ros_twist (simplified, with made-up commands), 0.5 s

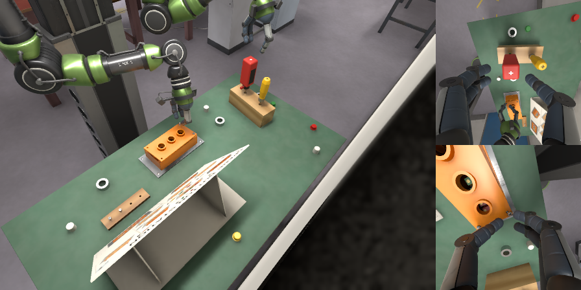R 289 73 943, -12 -1 -99, -95 29 11, 16, tips 0 -17 145, 12 16 146, -12 16 146. L 341 383 1130, 0 0 -100, 97 -24 0, 58, tips 0 38 145, 12 -37 147, -12 -37 147. Base. Camera 778 -320 1604, -38 48 -79, 73 68 6

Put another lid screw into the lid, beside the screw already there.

right_twist: {linear: {x: 0.074, y: -0.251, z: -0.005}, angular: {x: 0.00, y: -0.03, z: -0.77}}
right_gripper: {position: 0.017}
right_thumb: {thumb_x: 0.000, thumb_y: 0.000, thumb_z: 0.000}
right_index: {index_x: 0.000, index_y: 0.000, index_z: 0.000}
right_middle: {middle_x: 0.000, middle_y: 0.000, middle_z: 0.000}
left_twist: {linear: {x: 0.000, y: -0.001, z: 0.000}, angular: {x: 0.00, y: 0.00, z: 0.00}}
left_gripper: {position: 0.058}
left_thumb: {thumb_x: 0.000, thumb_y: 0.000, thumb_z: 0.000}
left_index: {index_x: 0.000, index_y: 0.000, index_z: 0.000}
left_middle: {middle_x: 0.000, middle_y: 0.000, middle_z: 0.000}
cmd_vel: {linear: {x: 0.000, y: 0.000}, angular: {z: 0.000}}
